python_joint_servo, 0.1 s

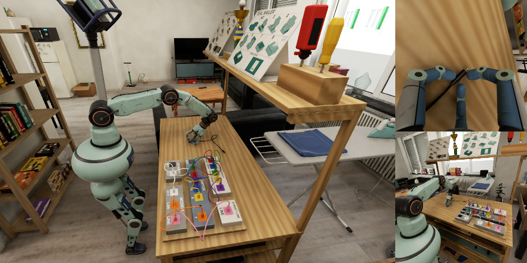R joints -14 71 53 8 87 -107, 483 168 830, -60 1 -80, -39 87 30, 24, tips 0 -20 133, 17 10 133, -17 10 133. Torso joints 316. Base. Camera 358 -977 1580, 13 86 -50, 99 -15 0
arm.servo_j([-0.252, 1.245, 0.932, 0.139, 1.513, -1.876])
arm.gripper.move(0.024)
arm.move_thumb(0.000, -0.020, 0.133)
arm.move_index(0.017, 0.010, 0.133)
arm.move_middle(-0.017, 0.010, 0.133)
torso.move(0.316)
base.move(0.000, 0.000, 0.000)

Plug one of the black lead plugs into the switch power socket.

arm.servo_j([-0.251, 1.250, 0.928, 0.143, 1.514, -1.880])
arm.gripper.move(0.015)
arm.move_thumb(0.000, -0.015, 0.133)
arm.move_index(0.012, 0.007, 0.133)
arm.move_middle(-0.013, 0.008, 0.133)
